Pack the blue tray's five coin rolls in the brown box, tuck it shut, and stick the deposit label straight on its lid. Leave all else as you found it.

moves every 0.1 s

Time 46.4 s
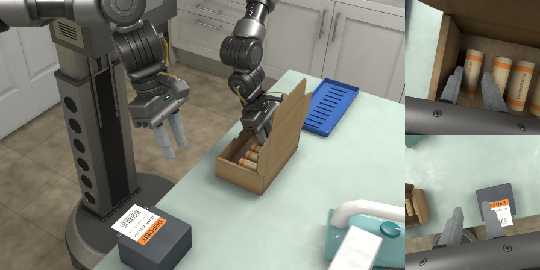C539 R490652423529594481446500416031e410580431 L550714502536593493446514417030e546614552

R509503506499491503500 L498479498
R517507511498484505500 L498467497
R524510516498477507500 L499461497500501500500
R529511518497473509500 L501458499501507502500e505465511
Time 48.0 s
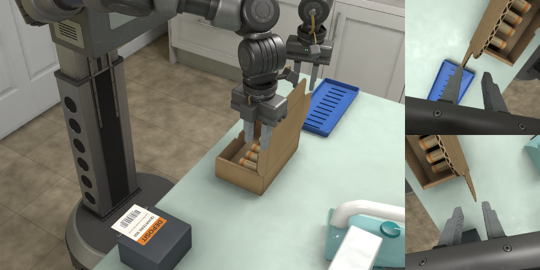C539 R533669449502600500579499438031e470583458 L569671508499600497407501538030e553580570

R513505509500486503500 L517498497504526499500e491510481
R506502504 L509499498503515499500e495508489
R502501501500498500500
hold
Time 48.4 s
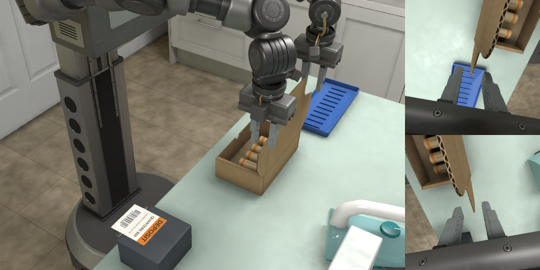C539 R536670451500600500584500446031e475584463 L573670507500600500416500554030e551583565

hold
hold
R500509501 L500510501
R499518500 L500519501
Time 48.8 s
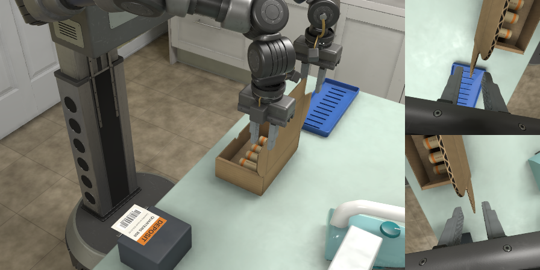C539 R536672451500600500584500445031e475585463 L572673508500600500416500554030e551583565

R499523500 L500523500
R500519499500500500470 L500519499500500500470
R500512500 L500512500e504511500
L499504501
